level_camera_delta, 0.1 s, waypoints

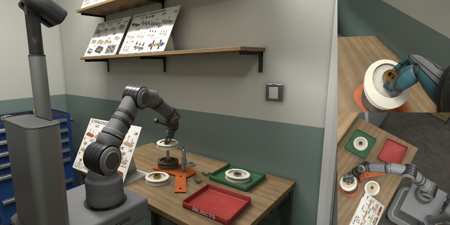R -16 419 1393, -31 94 16, 40 -2 92, 20, tips 13 15 104, 12 59 105, 5 38 53. Base. Camera 574, 0 18 98, 100 2 0

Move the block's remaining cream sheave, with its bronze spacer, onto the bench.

R500454500500501500485t501518496i503480494m500500500 B500500500
